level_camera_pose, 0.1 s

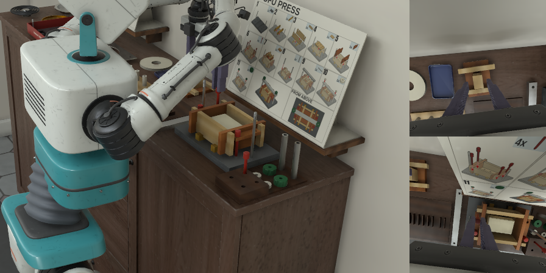R 76 769 1778, 0 100 0, 56 0 -83, 14. L 12 839 2070, 0 100 0, 60 0 -80, 50. Base. Camera 913, 2 46 89, 100 -5 0
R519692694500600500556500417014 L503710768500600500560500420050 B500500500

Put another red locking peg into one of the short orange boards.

R519698694500600500556500417000
